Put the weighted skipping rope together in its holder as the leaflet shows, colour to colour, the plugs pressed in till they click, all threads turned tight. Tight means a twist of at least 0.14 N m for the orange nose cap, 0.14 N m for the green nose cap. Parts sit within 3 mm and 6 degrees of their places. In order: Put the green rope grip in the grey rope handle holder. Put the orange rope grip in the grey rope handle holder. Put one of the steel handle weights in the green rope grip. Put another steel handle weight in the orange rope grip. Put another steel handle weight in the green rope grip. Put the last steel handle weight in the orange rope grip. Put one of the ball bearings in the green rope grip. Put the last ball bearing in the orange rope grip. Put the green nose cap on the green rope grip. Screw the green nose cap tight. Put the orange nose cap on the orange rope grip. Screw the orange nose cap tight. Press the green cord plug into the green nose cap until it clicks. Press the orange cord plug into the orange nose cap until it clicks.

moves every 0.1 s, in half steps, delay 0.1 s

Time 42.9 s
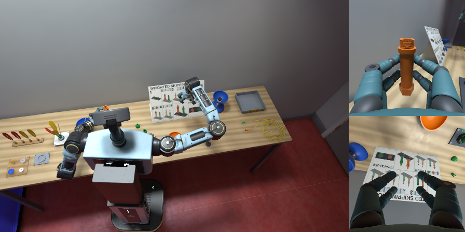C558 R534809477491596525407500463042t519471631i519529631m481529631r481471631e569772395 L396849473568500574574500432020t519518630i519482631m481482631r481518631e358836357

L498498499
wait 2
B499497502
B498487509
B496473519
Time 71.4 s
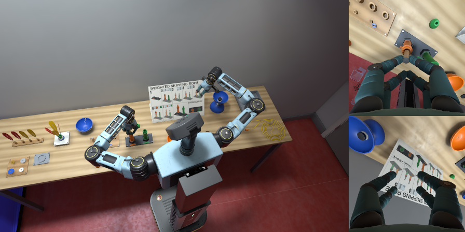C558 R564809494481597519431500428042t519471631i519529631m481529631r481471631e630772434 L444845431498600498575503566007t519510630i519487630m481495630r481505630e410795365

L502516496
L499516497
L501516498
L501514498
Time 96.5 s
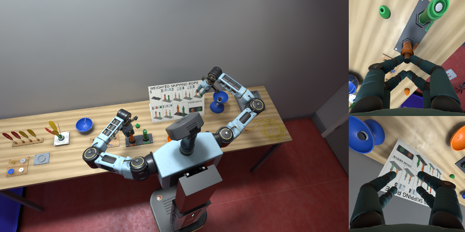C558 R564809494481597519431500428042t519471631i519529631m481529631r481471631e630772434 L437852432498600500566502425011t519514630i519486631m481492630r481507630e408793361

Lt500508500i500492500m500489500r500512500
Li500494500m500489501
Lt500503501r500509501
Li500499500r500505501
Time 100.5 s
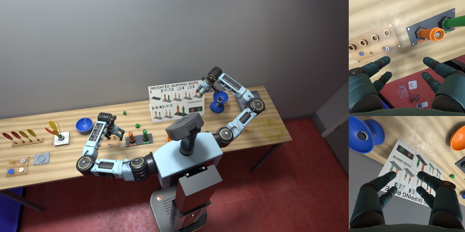C558 R564809494481596519431500428042t519471631i519529631m481529631r481471631e630772434 L418850422513599497599487490056t519535620i519463622m481462623r481538623e404789347

L458574492483400503500t500492494i500508493m500508492r500492492
L464568497487400509500t500501500i500501499m500500499r500499499
L470558504488400517500t500497499i500505498m500505498r500495498
L474552508491406520500t500497499i500502498m500503498r500498498
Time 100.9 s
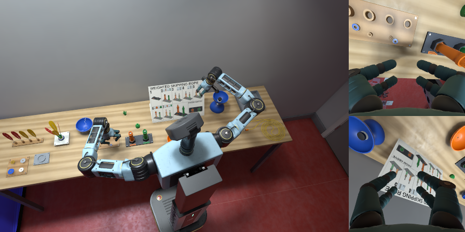C558 R564809494481597519431501428042t519471631i519529631m481529631r481471631e630772434 L411861421515599495590488543034t519524610i519475611m481474611r481526611e405793348

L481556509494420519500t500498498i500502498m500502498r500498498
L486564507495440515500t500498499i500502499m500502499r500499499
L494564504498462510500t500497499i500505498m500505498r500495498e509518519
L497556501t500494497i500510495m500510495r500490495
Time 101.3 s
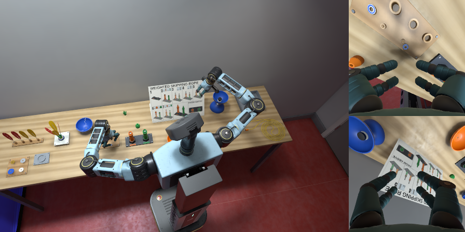C558 R564809494481596519431501428042t519471631i519529631m481529631r481471631e630772434 L407872422508600496560499580029t519522609i519477609m481477609r481524609e407797351

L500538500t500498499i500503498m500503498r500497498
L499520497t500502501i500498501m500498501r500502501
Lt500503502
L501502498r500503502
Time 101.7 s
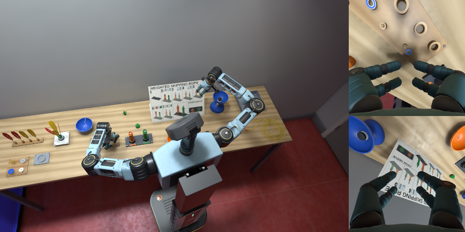C558 R564809494481597519431501428042t519471631i519529631m481529631r481471631e630772434 L406877423506600496556500583021t519519608i519482607m481482607r481519607e407798352

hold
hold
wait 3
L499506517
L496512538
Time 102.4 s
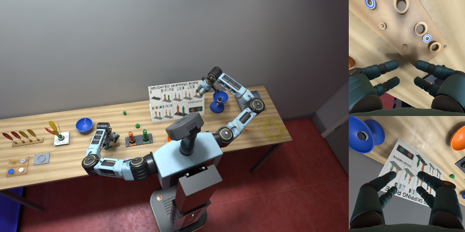C558 R564809494481597519431500428042t519471631i519529631m481529631r481471631e630772434 L406878423506600496556500583026t519521609i519479609m481479609r481521609e407798352

L491520558
L492522567
L492522560
L495516550
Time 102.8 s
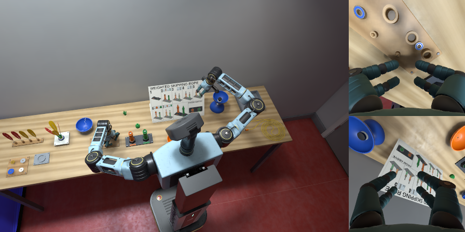C558 R564809494482597519431501428042t519471631i519529631m481529631r481471631e630772434 L405881431507600496556500583026t519521609i519479609m481479609r481521609e412801363

L497510531
hold
hold
hold
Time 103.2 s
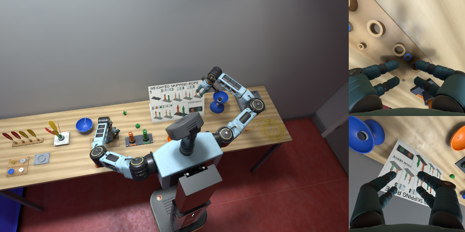C558 R564809494481597519431501428042t519471631i519529631m481529631r481471631e630772434 L405883436506600496556500583026t519521609i519479609m481479609r481521609e414802367

hold
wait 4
L500498500499486497500
L501498503499470493500
L502496505498448490500
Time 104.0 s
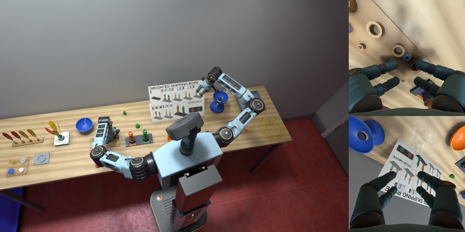C558 R564809494481597519431500428042t519471631i519529631m481529631r481471631e630772434 L404883437507600496553500585026t519521609i519479609m481479609r481521609e414803368

L505496509498432486500
L505496509497422483500
L505496509497420483500
L504496506497426483500
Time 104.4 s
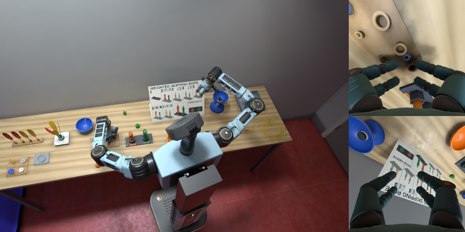C558 R564809494481597519431500428042t519471631i519529631m481529631r481471631e630772434 L405882438515599498522498598026t519521609i519479609m481479609r481521609e415803369

L504496506498436486500
L504496506499448488500
L503496503499460493500
hold
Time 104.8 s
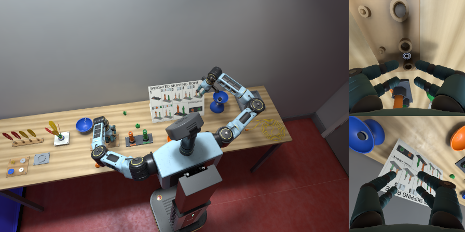C558 R564809494481597519431500428042t519471631i519529631m481529631r481471631e630772434 L406882439521598502491500600026t519521609i519479609m481479609r481521609e415804368

hold
L501500498
hold
hold
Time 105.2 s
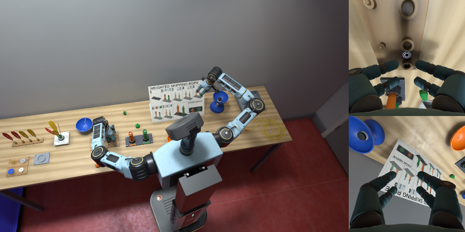C558 R564809494481597519431500428042t519471631i519529631m481529631r481471631e630772434 L406882440523597504480500598026t519521609i519479609m481479609r481521609e415804368

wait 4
L501500498
L501506498
L501510498
L499514497
L501514498501500498500
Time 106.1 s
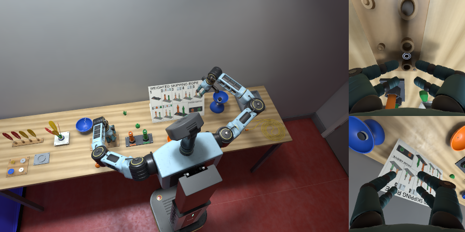C558 R564809494481597519431500428042t519471631i519529631m481529631r481471631e630772434 L406883440523597504480500598026t519521609i519479609m481479609r481521609e415804368

L501514498
L502514496
L502514496
L501516498
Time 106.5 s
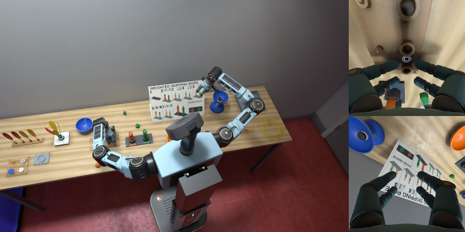C558 R564809494481597519431500428042t519471631i519529631m481529631r481471631e630772434 L406886440524597504480500598026t519521609i519479609m481479609r481521609e417806369

L501516498
L501516498
L501514498
hold
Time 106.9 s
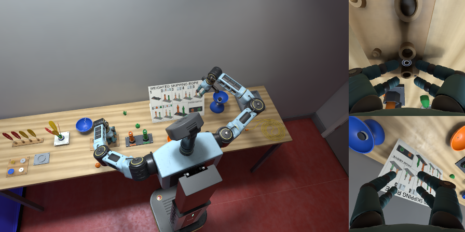C558 R564809494481597519431500428042t519471631i519529631m481529631r481471631e630772434 L406888440524597505480500598026t519521609i519479609m481479609r481521609e417806370

hold
L501498498
hold
Lt500501501i500499501
hold
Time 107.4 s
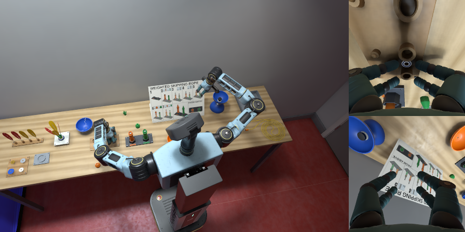C558 R564809494481596519431500428042t519471631i519529631m481529631r481471631e630772434 L406888440523597505480500598026t519521609i519479609m481479609r481521609e418807370

hold
hold
Lt500495500i500505500m500505500r500495500
hold
Lt500495500i500505500r500495500
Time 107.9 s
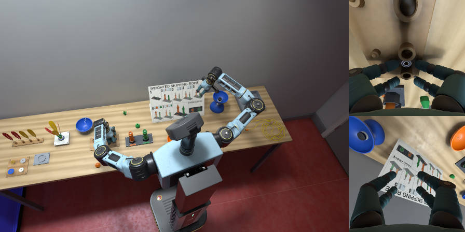C558 R564809494481596519431500428042t519471631i519529631m481529631r481471631e630772434 L406888440523597505480500598023t519519609i519480609m481480609r481520609e418807370

hold
Lt500497498i500504498m500504498r500496498
Lt500496497i500507496m500507496r500493496
Lt500497498i500505497m500505497r500495497
Li500503499m500503499r500497499
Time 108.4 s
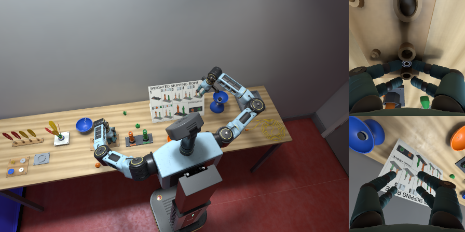C558 R564809494481597519431500428042t519471631i519529631m481529631r481471631e630772434 L406888440523597505480500598012t519514608i519486608m481486607r481514608e418807370

Lt500499500m500503499
Lt500498500i500502499m500504498r500496498
Li500503499m500505498r500495498
Lt500498500
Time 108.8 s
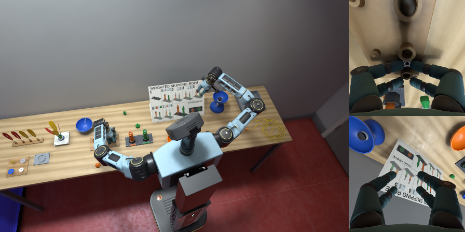C558 R564809494481596519431500428042t519471631i519529631m481529631r481471631e630772434 L406888440523597505480500598008t519512607i519488607m481486608r481513608e418807370

Lr500496498
L501486498500498500500t500497499i500505497m500507496r500494496
L504462500t500496498i500506496m500508495r500493495
L515430511498492504500t500496497i500507495m500508494r500492494
L531402527495484506500t500494497i500509495m500507496r500493497
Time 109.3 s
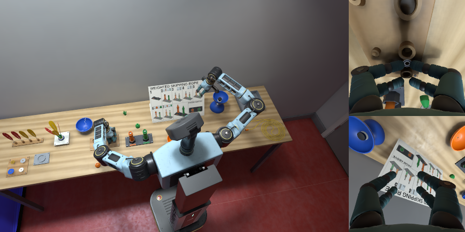C558 R564809495481597518431500428042t519471631i519529631m481529631r481471631e630772434 L406886440523597505480500598008t519512608i519488607m481491606r481509605e416805369

L552386541494476508500i500508495m500503499r500497499
L569380551494470508500t500493496i500509494m500503499r500497499
L587386550498466505500i500510493m500504498
L605400545503466499500t500492495i500511493m500505498r500496498
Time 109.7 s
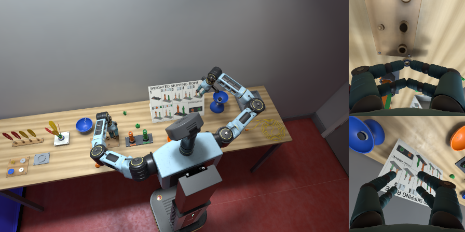C558 R564809494482597519431501428042t519471631i519529631m481529631r481471631e630772434 L412871446519598505470501595008t519512608i519488608m481493604r481506604e414801369

L621418533508466493500
L636436520515466487500
L645448504516468485500
L651456492513470486500
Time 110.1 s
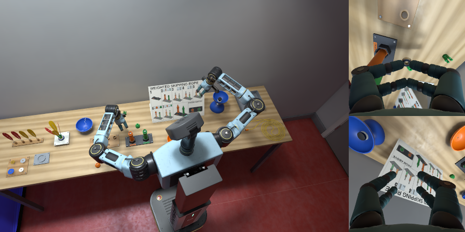C558 R564809494481597518431500428042t519471631i519529631m481529631r481471631e630772434 L429858452518598511453499588008t519511608i519488609m481494605r481506605e413798370

L649458475507472490500
L646460463500476496500
L635470454494480499500i500512490
L617488454491484500500
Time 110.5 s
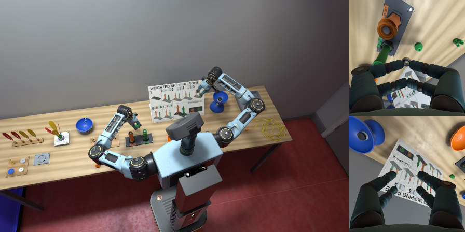C558 R564809494481597518431500428042t519471631i519529631m481529631r481471631e630772434 L452851450521596519440497580008t519511608i519487609m481494605r481506605e413799368

L590508462493488501500
L556528473
L529532485t500495497i500511492m500502499r500497499
L512526492t500497498i500508494m500499500r500500501
